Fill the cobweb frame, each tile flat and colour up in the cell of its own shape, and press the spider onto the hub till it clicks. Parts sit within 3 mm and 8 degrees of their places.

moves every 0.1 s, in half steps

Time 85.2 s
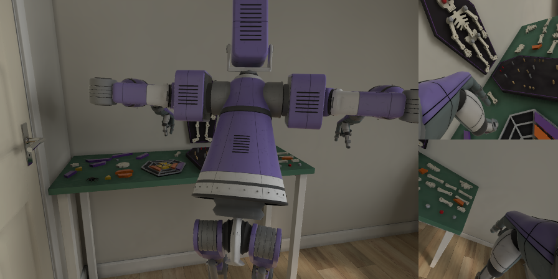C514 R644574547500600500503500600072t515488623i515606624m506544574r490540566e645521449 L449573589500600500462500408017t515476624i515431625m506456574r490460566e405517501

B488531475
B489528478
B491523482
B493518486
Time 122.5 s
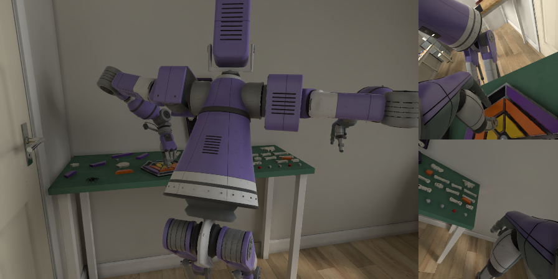C514 R633574535500600500512500599072t515488623i515606624m506544574r490540566e626521436 L451604561497600507454493588012t515472625i515434626m507457570r490460564e400510544

L522476510m500500502r500500502
L516484507m500500502r500500502
Lm499500502
hold
Lm500499502
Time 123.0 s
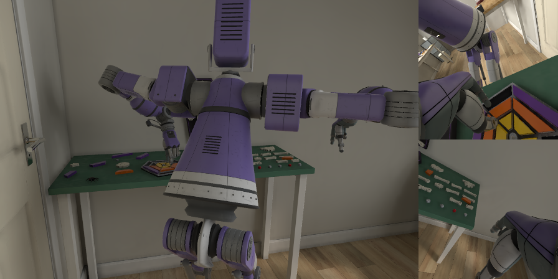C514 R633574535500600500512500599072t515488623i515606624m506544574r490540566e626521436 L454601562497600507454493589012t515472625i515434626m506458573r490460566e401509545

L500498500
L500486500m500499501
L500468500
L500442500
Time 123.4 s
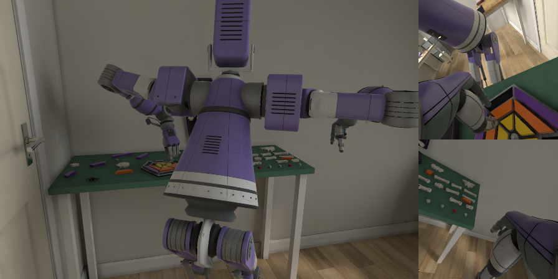C514 R633574535500600500512500599072t515488623i515606624m506544574r490540566e626521436 L454598563497600507454493588012t515472625i515434626m506457574r490460566e401507544

L500422500
L500434500
L500456500
L498482499
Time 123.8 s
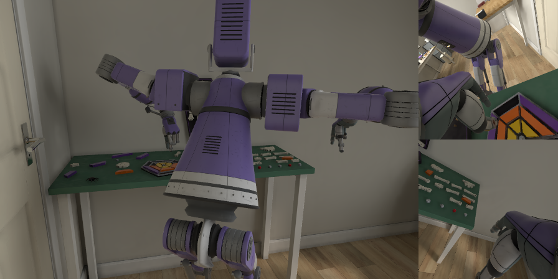C514 R633574535500600500512500599072t515488623i515606624m506544574r490540566e626521436 L454584563497600507454492588012t515472625i515434626m506457574r490460566e401498540

L498494499
hold
hold
hold
L504500502501498498500
